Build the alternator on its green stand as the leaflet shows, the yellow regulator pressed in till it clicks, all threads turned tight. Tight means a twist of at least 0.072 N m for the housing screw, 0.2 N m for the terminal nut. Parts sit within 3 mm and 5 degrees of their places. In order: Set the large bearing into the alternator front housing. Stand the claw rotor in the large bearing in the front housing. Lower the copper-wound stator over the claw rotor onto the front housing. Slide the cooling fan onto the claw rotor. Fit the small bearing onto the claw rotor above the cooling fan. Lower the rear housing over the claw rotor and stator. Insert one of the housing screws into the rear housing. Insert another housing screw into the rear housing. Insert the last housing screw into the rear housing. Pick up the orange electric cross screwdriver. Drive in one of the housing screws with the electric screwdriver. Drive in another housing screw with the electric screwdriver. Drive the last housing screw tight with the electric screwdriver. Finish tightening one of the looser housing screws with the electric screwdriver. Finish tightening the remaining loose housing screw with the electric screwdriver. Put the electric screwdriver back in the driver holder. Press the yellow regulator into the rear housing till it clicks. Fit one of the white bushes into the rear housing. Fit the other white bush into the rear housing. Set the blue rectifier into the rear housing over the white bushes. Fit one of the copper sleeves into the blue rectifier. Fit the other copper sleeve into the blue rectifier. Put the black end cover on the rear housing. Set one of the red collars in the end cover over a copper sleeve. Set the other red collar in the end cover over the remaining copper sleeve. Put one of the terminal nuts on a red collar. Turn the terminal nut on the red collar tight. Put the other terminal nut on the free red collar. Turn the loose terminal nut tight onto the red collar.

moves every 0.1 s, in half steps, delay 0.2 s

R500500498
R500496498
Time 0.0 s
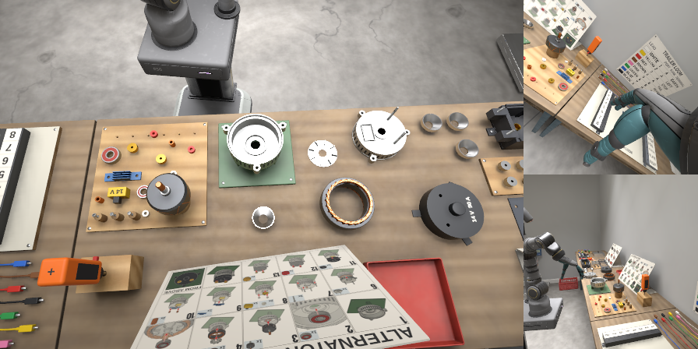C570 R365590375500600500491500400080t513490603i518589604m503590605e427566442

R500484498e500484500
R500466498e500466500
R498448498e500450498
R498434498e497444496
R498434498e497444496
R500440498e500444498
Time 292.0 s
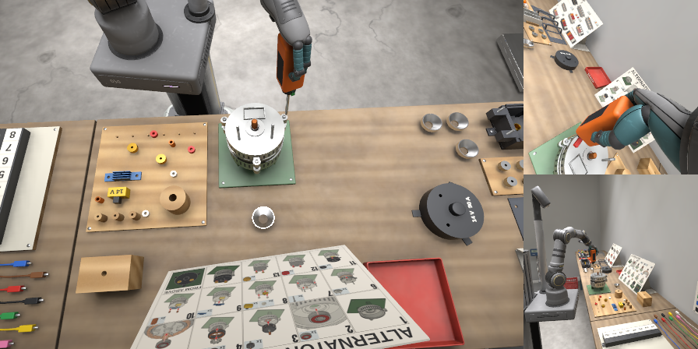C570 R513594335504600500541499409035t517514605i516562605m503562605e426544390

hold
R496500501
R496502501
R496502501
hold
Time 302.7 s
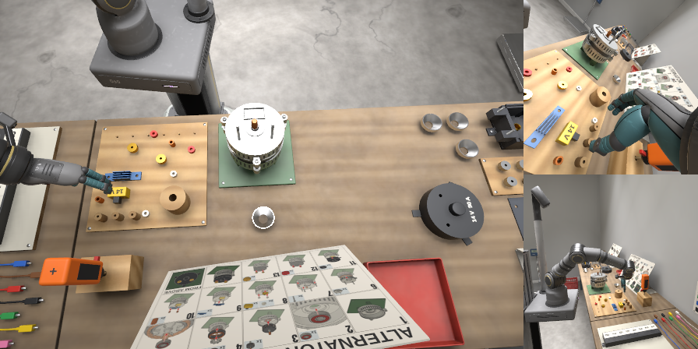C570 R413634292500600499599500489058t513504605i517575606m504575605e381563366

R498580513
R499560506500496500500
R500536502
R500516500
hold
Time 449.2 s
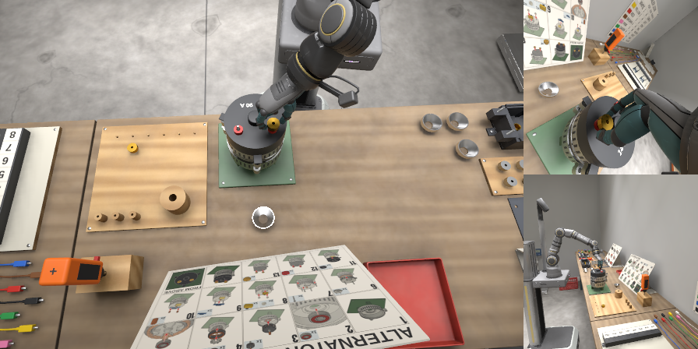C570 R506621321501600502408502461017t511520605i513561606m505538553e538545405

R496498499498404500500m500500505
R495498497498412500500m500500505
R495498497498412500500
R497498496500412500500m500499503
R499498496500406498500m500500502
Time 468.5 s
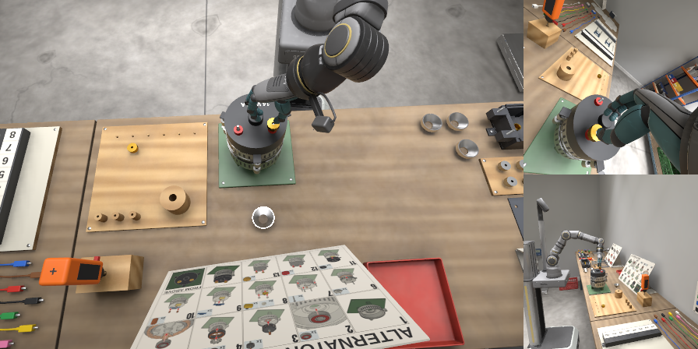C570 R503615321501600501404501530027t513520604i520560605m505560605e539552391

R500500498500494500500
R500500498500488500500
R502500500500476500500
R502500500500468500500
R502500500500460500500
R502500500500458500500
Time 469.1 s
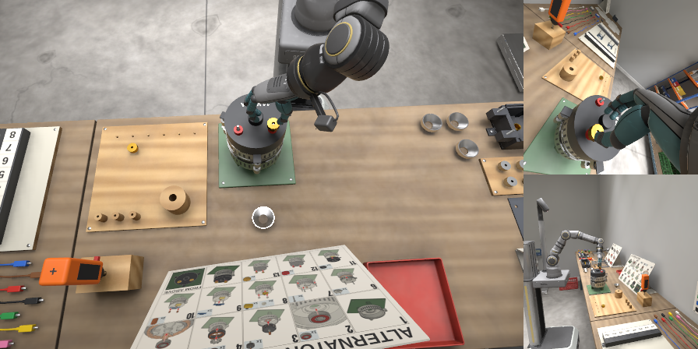C570 R503615320501600501403501526033t513517604i520562605m505562605e539551392

R502500500500456500500
R502500500500454500500
R502500500500454498500
R504500499500454498500
R504500499500454498500
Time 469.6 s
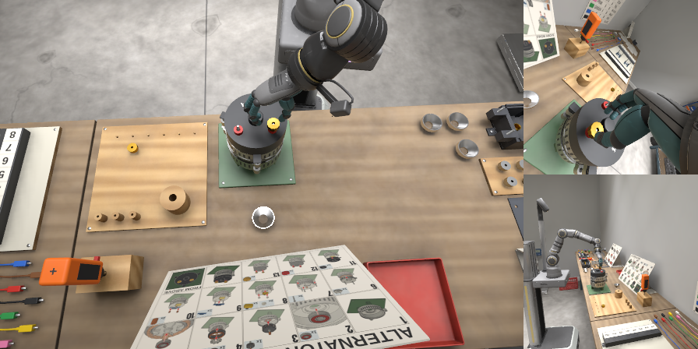C570 R504615320500600501400500494033t513516604i520562605m505562605e539547399

R504500497500454500500
R502500498500454500500
R502500498500454500500
R502502500500456500500
R502500500500456500500
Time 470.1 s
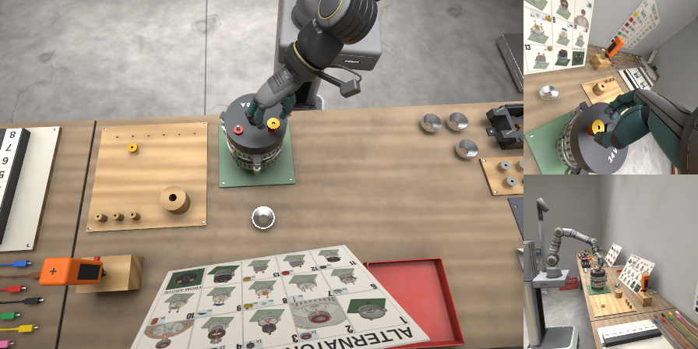C570 R505616320501600501408501461033t513516604i520562605m505562605e538545406

R504502499500460498500
R502500498500464498500
R502500498500470498500
R500500498500476500500
R500500500500484500500
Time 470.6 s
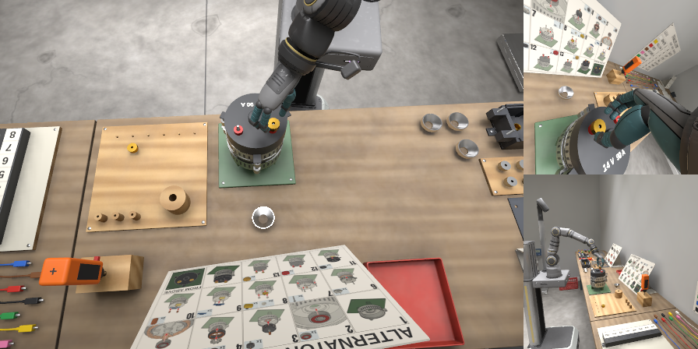C570 R506616320500600502423501437033t513516604i520562605m505562605e538544411

hold
hold
hold
R498502498
R498510500
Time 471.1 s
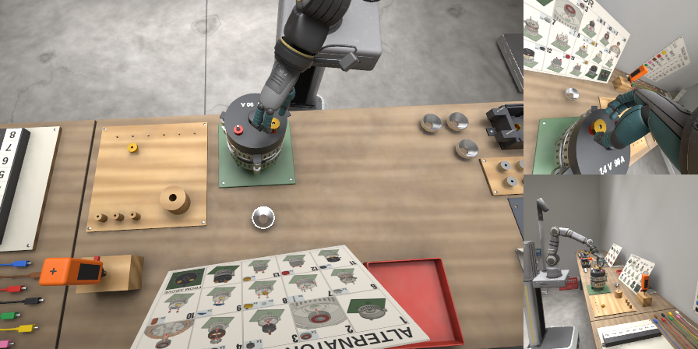C570 R506616320500600501432501426033t513516604i520562605m505562605e538543413

R500522500498500500500
R500528500
R500526500
R498516500
R498508500
R498502500500502500500
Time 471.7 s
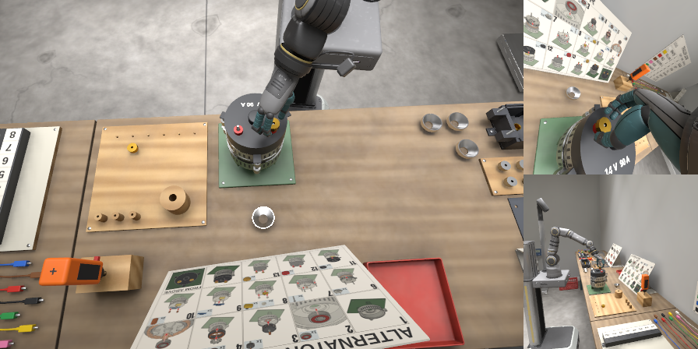C570 R506619320500600501432501426033t513516604i520562605m505562605e538543412

hold
hold
R500500498
Rt500503500i500497500m500498500
Rt500505500i500495500m500495500
hold
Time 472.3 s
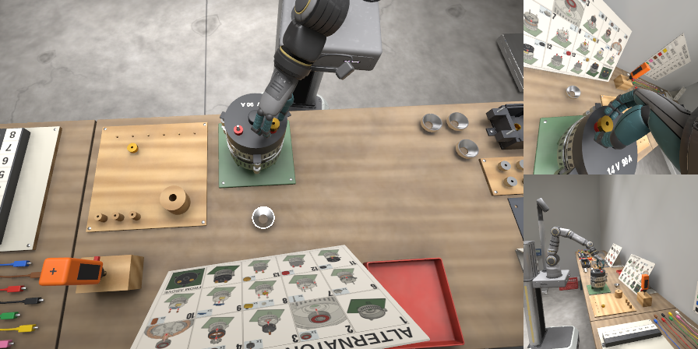C570 R506621320500600501432501427033t513516604i520562605m505562605e538544411

Rt500504500i500495500m500495500
Rt500499500i500495500m500495500
Ri500495500m500495500
Ri500495500m500495500
Ri500495500m500501500
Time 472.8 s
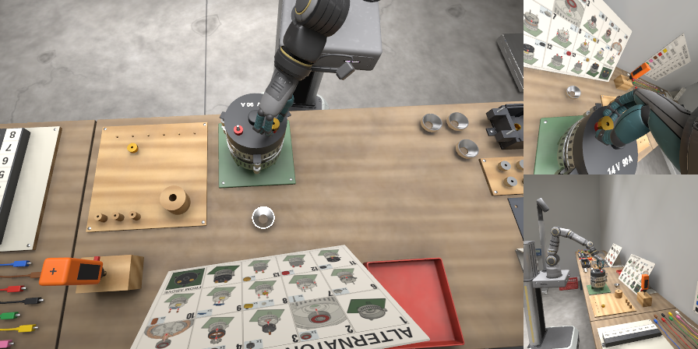C570 R506621320500600501432501427023t513520605i520556605m505556605e538544411

Rt500505499i499497499m500498499
Rt501516496i498493497m500493497
Rt502522494i498490496m500489496
hold
Ri498490497
R498500500500506500500m499490496
R498500500500514500500t501519494
R498500500500524500500
R498500500500532500500t501520493i498489496m500489495
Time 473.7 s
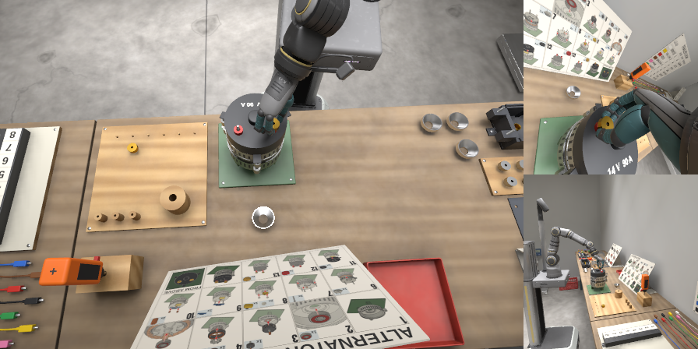C570 R506621320500600501431501427018t513522604i520552605m505554605e538544411

R496500501500536500500t501523492i498488495m500487494
R496500503500538500500t502525491i498487495m500486494
R496500503500538500500t502526490m499485493
R497500505500538500500
R497500505502538500500
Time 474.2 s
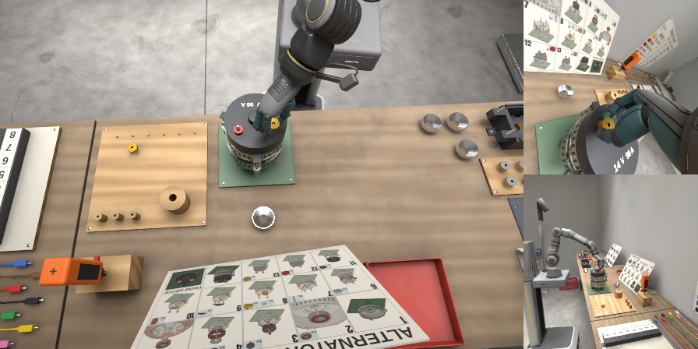C570 R506621319500600500418500443017t513523604i520550605m506554605e538544408

R497498505502538500500
R497500505502538500500
R495500507500538500500t507526490i498490496m500483492
R495500507500530500500
R495498507500524500500
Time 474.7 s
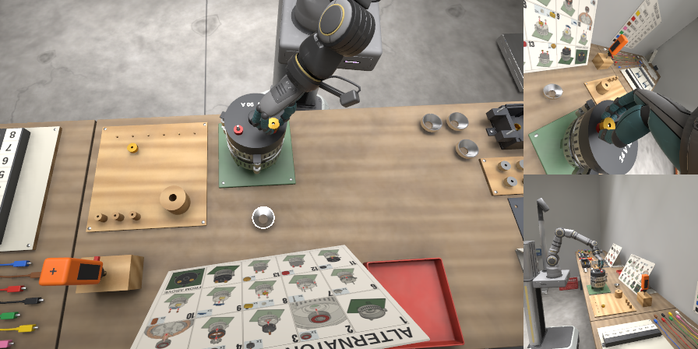C570 R506621319501600500406501466016t509523604i520549604m505555605e539546403

R497498507500518500500t510526489
R497498507502516500500
R497500507500514500500t511527489m496482491
R497500509502514500500t506525490m496481491
R498500511502522500500t499521492i497490496m496478490
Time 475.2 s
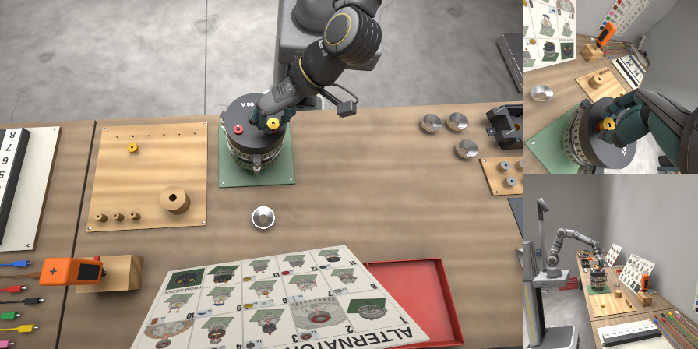C570 R506621319500600500402500482015t512524604i521548604m508555605e539547400

R500498512502530500500t495513495i498490497m498484494
R504498511502536500500t494512495i498489496m498484494
R506498511500538500500
R508500511500538498500t494512494i497488495m498483493
R508500509500538498500
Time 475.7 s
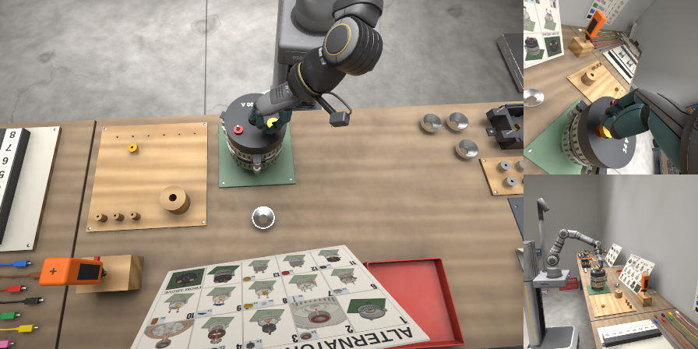C570 R505621319500600500400500498000t523541599i520544604m506551605e540549396

R508500509502536498500t494512494m499482492
R510500509502536500500i499486494m504484492
R512500508502536500500
R513500504500536500500t493511494i498486494m504486493
R514502502500528498500t493513494m504486493
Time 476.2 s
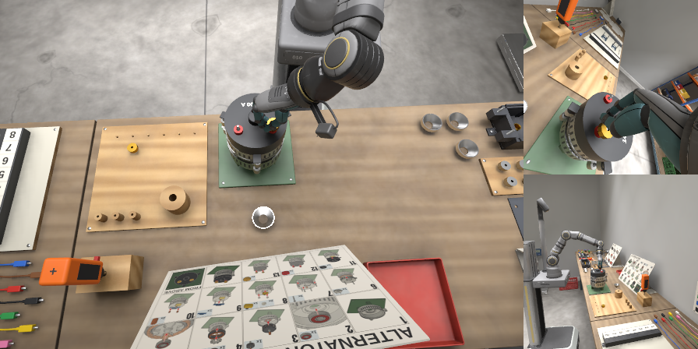C570 R504621320500600500403500525000t523543599i518545605m500547605e540552391

R514502500500518498500
R514502500500510498500t492513493
R514502500500508498500t492513493i496485494m502483491
R514502500500508498500t492513493
Ri496484493
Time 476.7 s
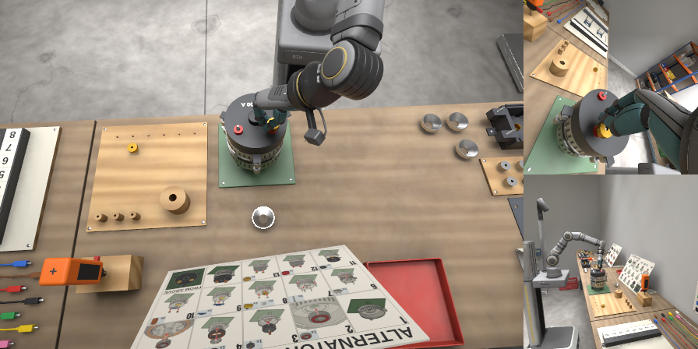C570 R504620320500600500409500542000t525542599i520545605m503548606e540554387

R514504498502504498500t492514493i496483493m500483491
hold
hold
Ri497483492
hold
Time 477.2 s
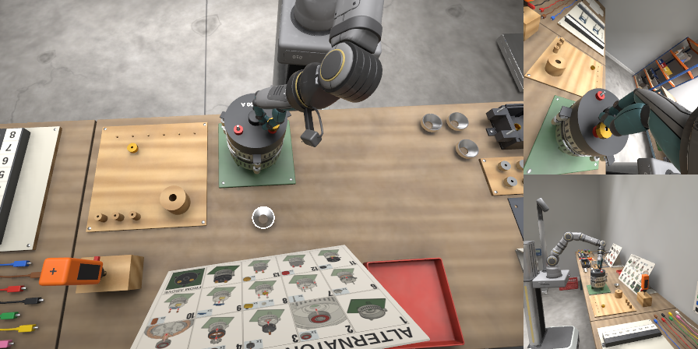C570 R504620320500600500411500546000t525543600i519545606m505547606e540555386

R515502495t493514492i497482492m499483491
R509498494
R503494495
R503486495
R505480495
R507474495t492516491
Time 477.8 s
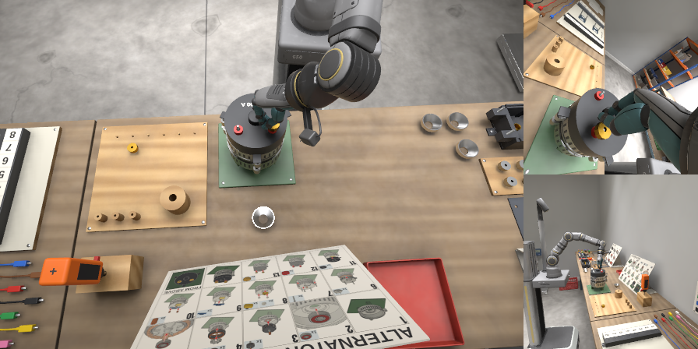C570 R503620321501600501411500546000t526542600i521544606m505545606e540555386

R507476495
R507484495
Rt491517491m499496498
R498496500m500500501
Rt491516491i495485493
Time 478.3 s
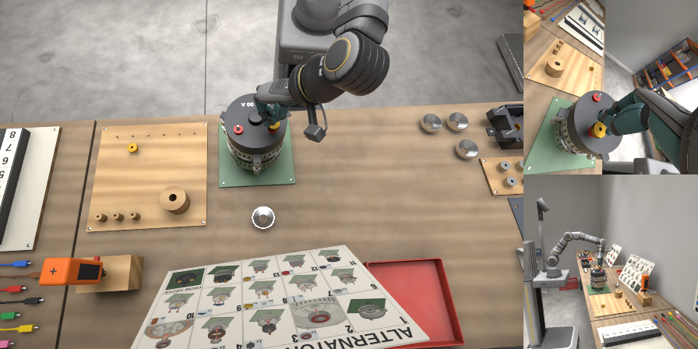C570 R505616320501600500411501546000t526542600i520543606m504530598e540554387

Rt494513493i496488495m501502502
Rt493503497i497496498m501509504
Rt491488501i499508501m501519506
Rt491479503i501514501m500523505
Rt492480503i501514502m501518503
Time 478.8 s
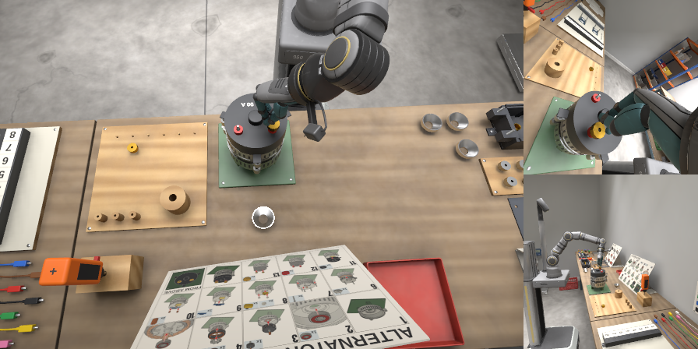C570 R504616320501600500411501546000t524541600i517543606m504535601e540554387

Rt494487502i501509500
Rt496495501
Ri501500499
Rt499501501
hold
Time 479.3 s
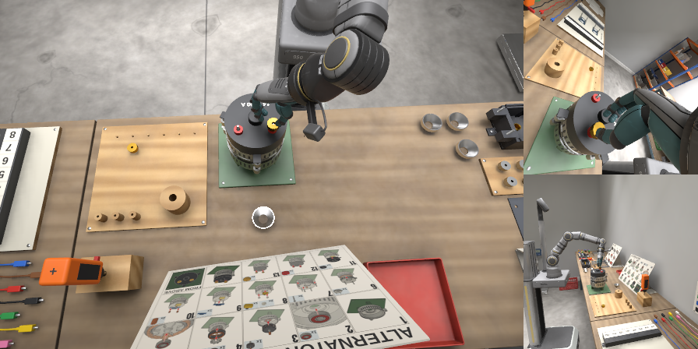C570 R504616320501600500411501546022t514521603i519557606m505556605e540554387

R500498500
hold
R500496500i500499499
Rt499501500
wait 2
Rt500498500i500502500m500502500
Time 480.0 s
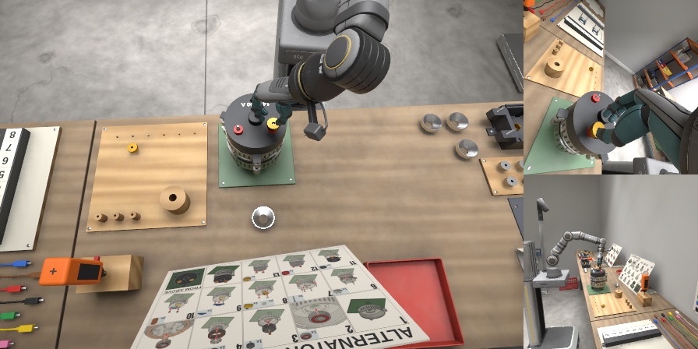C570 R504615320501600500411501546020t513523604i520556605m505556605e540554387

Rt500493500i500507500m500507500
hold
hold
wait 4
R498500500500492500500
R500500500500484500500
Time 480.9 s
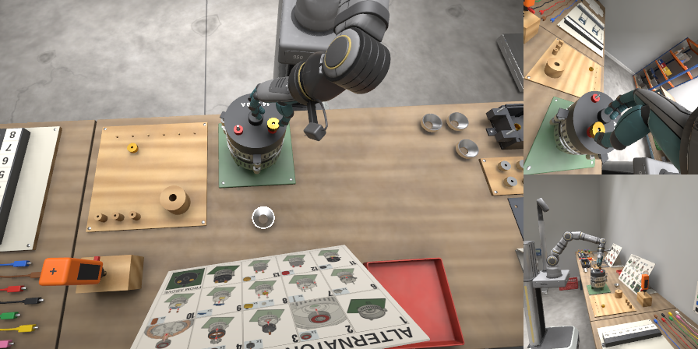C570 R504615320501600500411501546034t513516604i520562605m505563605e540554387

R500500500500472500500
R502500500500464500500
R500500500500456500500
R502500500500454500500
R500500500500454500500
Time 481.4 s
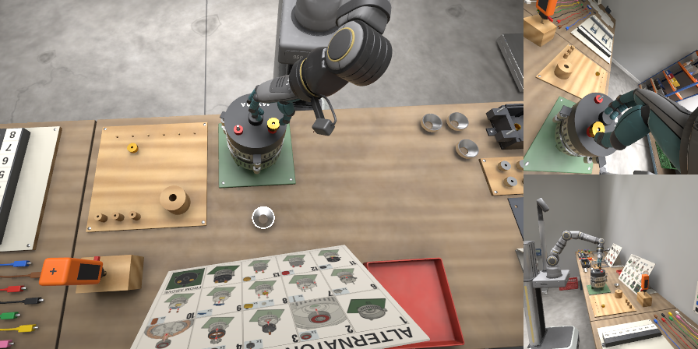C570 R505615320501600501406501534034t513516604i520562605m505563605e540552390

R502500498500454500500
R500500498500454500500
R502500498500452500500
R500498500500452500500
R502500500500452500500
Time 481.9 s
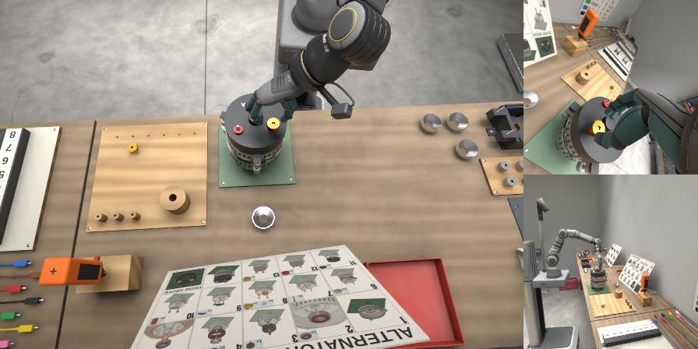C570 R505616320501600501400501501034t513516604i520562605m505563605e540548398

R502500500500454498500
R502500500500454498500
R500500500500454498500
R500500500498454500500
R500500498498454500500
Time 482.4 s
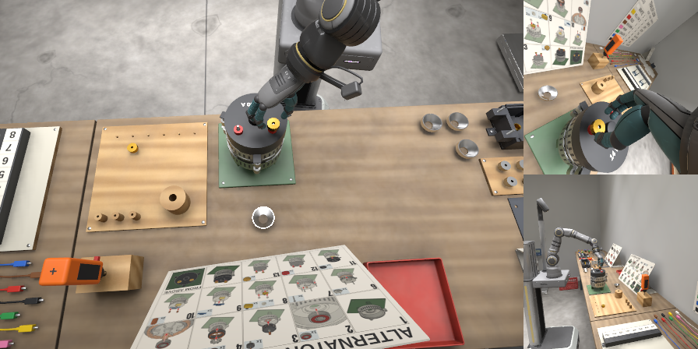C570 R506616320501600501407501464034t513516604i520562605m505563605e539545405

R500500498498454500500
R500498498500458500500
R500500500500464500500
R500500498500472500500
R500500498500480500500
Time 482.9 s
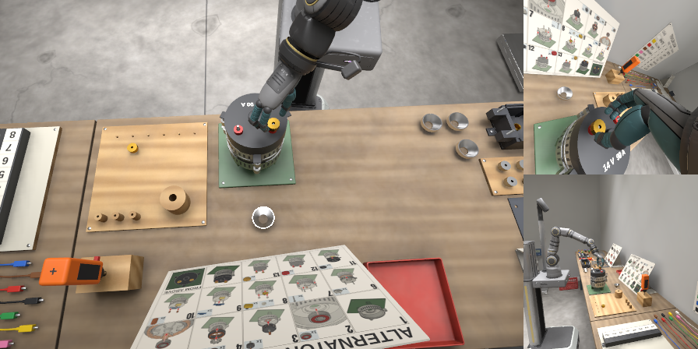C570 R506616320500600501422500438034t513516604i520562605m505563605e538544411

R500500498500488500500
hold
R500500500
hold
hold
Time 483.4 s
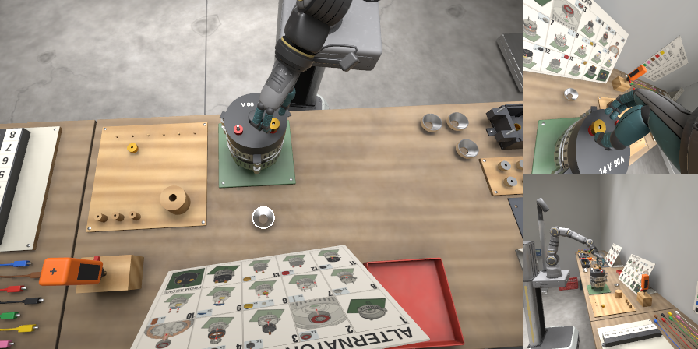C570 R506616320500600501432500427034t513516604i520562605m505563605e538543413

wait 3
R500500500
hold
hold
R500512498
R500522498
R500530498
R500526500500500498500
R500518500
hold
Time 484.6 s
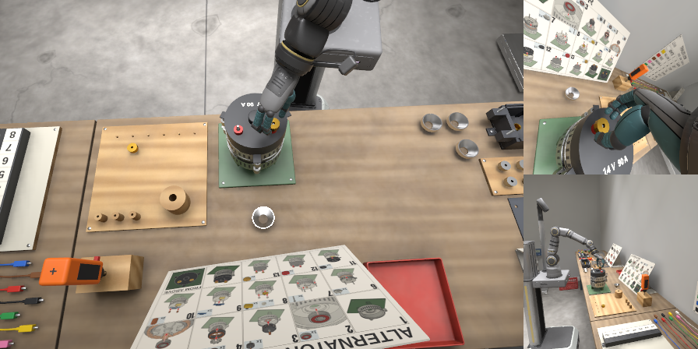C570 R506619320500600501432500427034t513516604i520562605m505563605e538543412

hold
R498500498
hold
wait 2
R498500500t500502500i500498500m500498500
Rt500504500i500495500m500496500
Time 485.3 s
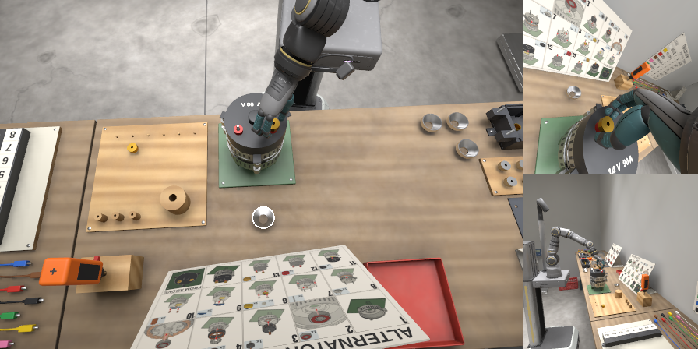C570 R506621320501600500432501427034t513516604i520562605m505563605e538544411

Rm500496500
Rt500504500i500495500m500496500
Ri500495500m500496500
Rt500503500i500495500m500496500
Rt500498500i500495500m500496500
Ri501500500m500496500
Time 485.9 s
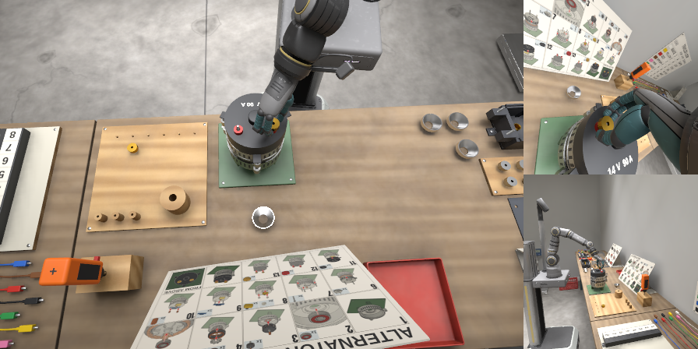C570 R506621320501600500432501427024t513520604i520556605m505558605e538544411

Rt500501500i500499500m501500500
Rt501513498i499494498m500495498
Rt502524493i498488496m500490495
hold
Ri498488496m499489496
R498498498500506500500t503521493
R498498498500514500500
R498498498500524500500
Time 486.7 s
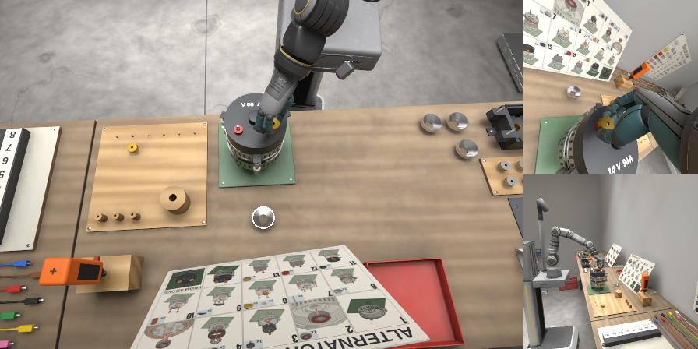C570 R506621320501600500432501427018t512523604i520553605m505554605e538544411

R498500500500532500500t504524491i498487496m500488495
R496500501500536500500t504527489i498486495m500487494
R496500501500536500500t502528488m500486493
R496498503502536502500t502529488i498486495m500485493
R496498503502538502500
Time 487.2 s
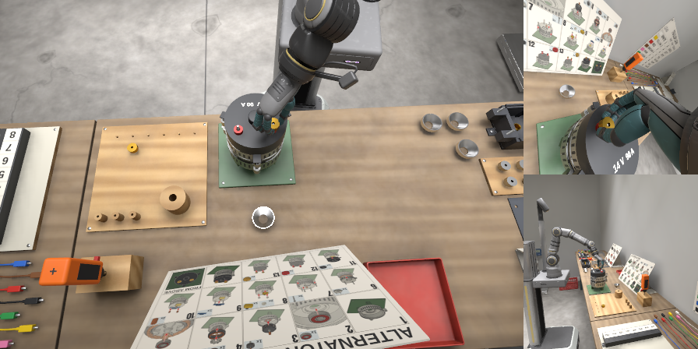C570 R506621320501600500419501441016t514523604i520551605m505554605e538544409

R496500503502538500500
R496500503500538500500
R495500505500530500500
R495500505500522500500t507529487i497489495m498483492
R495500505500516500500
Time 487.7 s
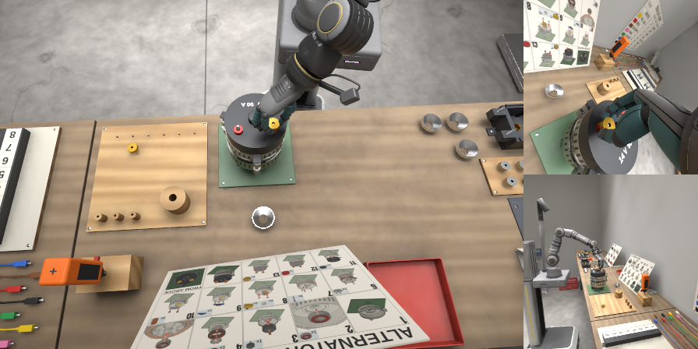C570 R506621319501600500407501464016t509523604i521549605m506555605e539545404

R495500507500514500500t509529487
R495498507502514500500
R495498507502514500500t511529487
R495500507502514500500
R498498502500498500500
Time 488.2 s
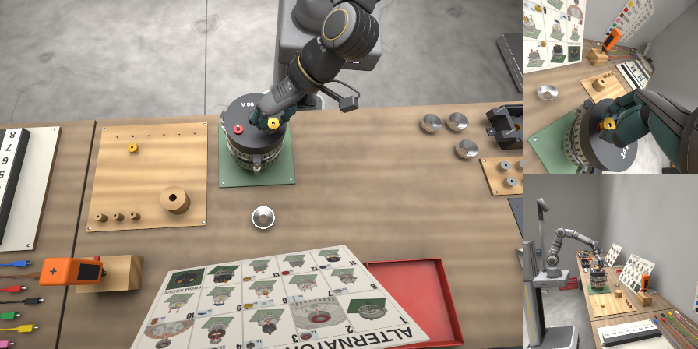C570 R506621319501600500404500473016t508524603i520549605m506556605e540546402

Rt503527488i498488495m498479490
Rt496515493i498489495m499484493
Rt495512495
Rt495513494i497487495m497484493
R503498508
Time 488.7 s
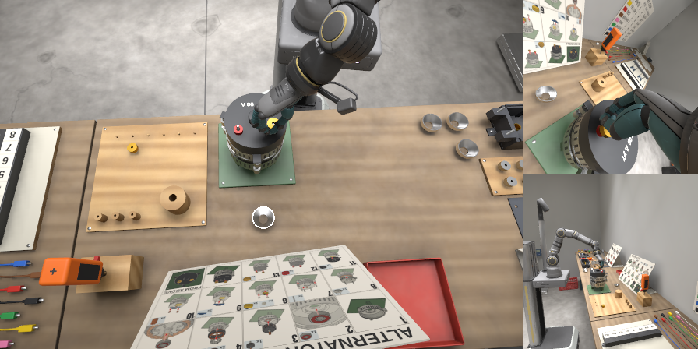C570 R506621318501600500403500474000t522541598i520546604m507551604e539546401

R501494504t495514493i498486495
R500490502i498486494m499482492
R500482502t495515492i497485494
R502476502
R505472503t496515492m499484492
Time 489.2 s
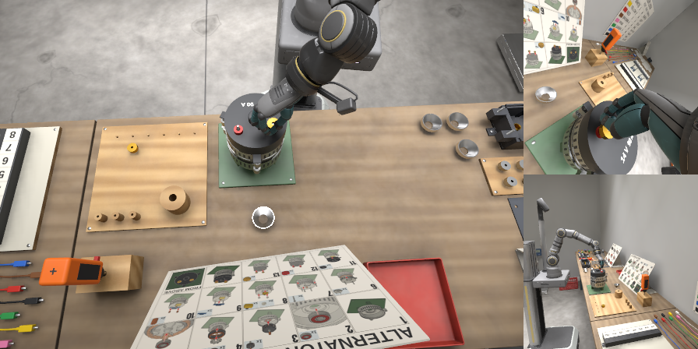C570 R505620318500600500403500474000t521541599i521546605m505550605e539547401

R507474503i494484493
R506480501t501514493m499488494
Rt501515492i494486494
Rm498492496
Rt502514492
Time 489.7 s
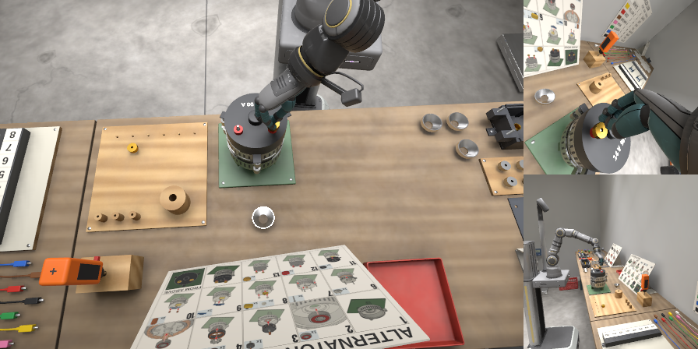C570 R506615319501600500403501474000t515544599i522541604m505539601e539546403

Rt503512493m500497499
Rt502502499i499496498m500505503
Rt500486503i502508501m501517506
Rt499477505i503515502m501523507
Rt499477505m500522507
hold
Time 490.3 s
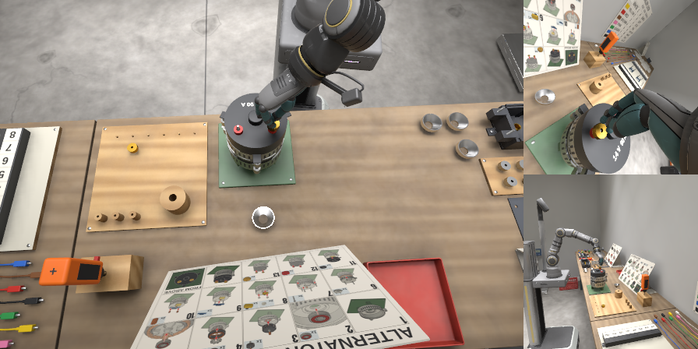C570 R506615318501600500403501474000t513545598i520543605m504535598e539546403

Ri500504500m500506501
Ri499501500
hold
hold
Rt501500501i499499499m501499500
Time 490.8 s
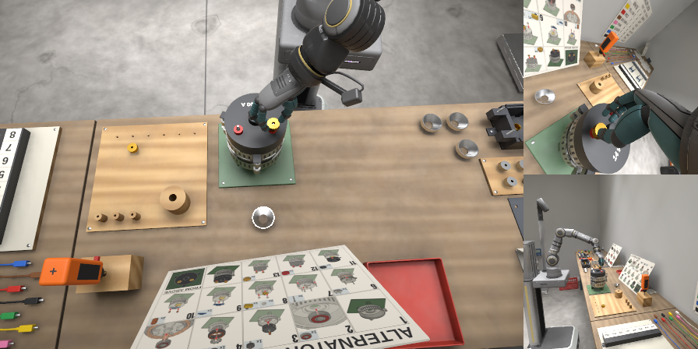C570 R506615318501600500403501474021t512523603i521556606m505556605e539546403

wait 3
Ri500501500
Rt500495501i500507501m499496497
Rt500484502i498519502m499486486
Rt500473500i496528500m499480469
Rt500472498i496527497m500485466
Rt500480497i494517496m500496474
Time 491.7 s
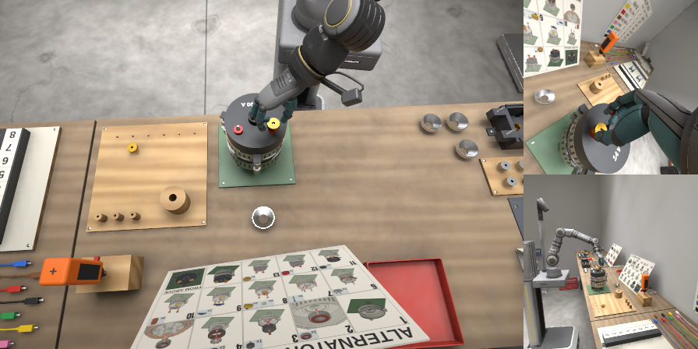C570 R506615318501600500403501474025t513518605i520562607m505551601e539546403

Rt500489498m501500488
Rm501499495
Rm500499496
Rm500500497
hold
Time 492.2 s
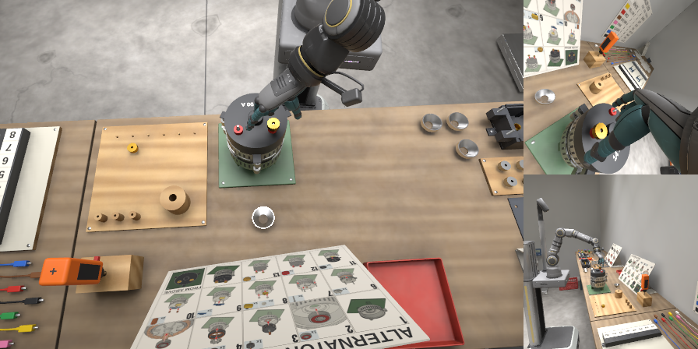C570 R506615318501600500403501474060t512490603i513589604m505536565e539546403

R498502500t500506501i500494501
R498506502500492500500t500512501i500487501
R497514507500484500500t500516501i500483501
R497520509500476500500t500513500i500485501
R498524511500472500500t500512500i500486501
R497524507500474500500t500512500i500494500
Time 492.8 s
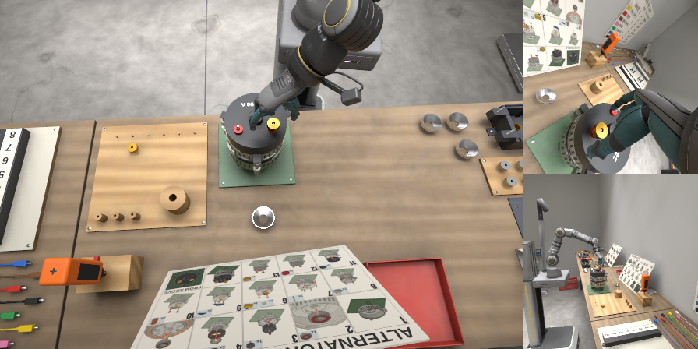C570 R506616319501600500404501472048t513497604i513580605m505536563e539546403

R499520504500478500500t500507500i500495500
R498514500500486500500t500504500i500497500
Rt500502500
Ri500497500
Rt501512498i501487497m500500498
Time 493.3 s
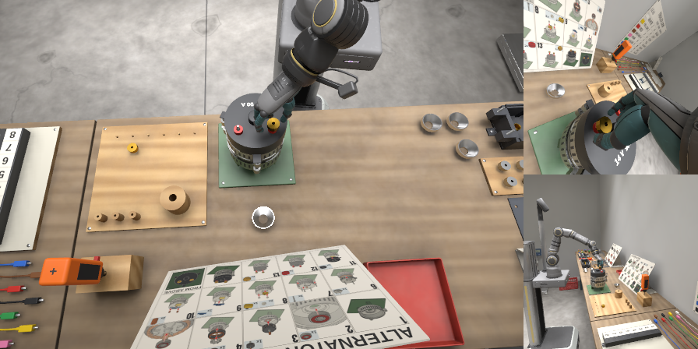C570 R505621320500600500411500455024t512514604i513565605m505536563e539545406

Rt500501500i500497500m500500499
Rt500501500m501500500
Ri499499501m500500501
Rt500499500
Rt500502500i500497500
